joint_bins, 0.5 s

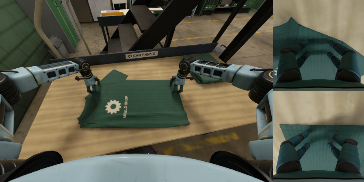R joints 91 45 -113 78 95 -67 -148, 539 -284 25, 0 0 -100, -100 -1 0, 50, tips 18 -33 131, 19 33 131, -19 33 131, -19 -32 131. L joints 89 48 -111 78 -86 68 30, 537 305 25, 0 0 -100, 100 1 0, 50, tips 19 33 131, 19 -33 131, -19 -33 131, -19 33 131. Torso joints 682. Base. Head 0 54. Camera 127 0 572, 58 0 -81, 0 -100 0

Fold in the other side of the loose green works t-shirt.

127 128 128 127 128 129 128 116 128 128 128 128 128 128 128 128 128 128 128 128 127 128 128 127 128 127 128 114 128 128 128 128 128 128 128 128 128 128 128 128 128 128 128 128 128 128
